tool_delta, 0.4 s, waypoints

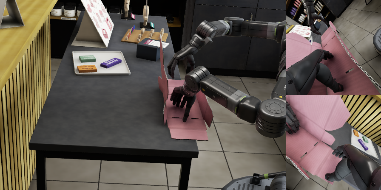R 233 762 1824, 6 99 -15, -99 4 -14, 72, tips 15 3 124, 21 90 126, 4 90 125, -12 91 122, -27 92 108. L 216 800 1543, -16 99 2, 7 3 -100, 96, tips 14 13 121, 21 -102 125, 4 -106 125, -12 -107 121, -28 -103 103. Base. Camera 1614, 3 43 90, 100 -7 0

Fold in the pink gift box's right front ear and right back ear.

R526451527495525480501t500500500i500500500m500500500r500500500l500500500 L508503519498502502491t505494501i505510503m500500500r500500500l500498498 B500500500
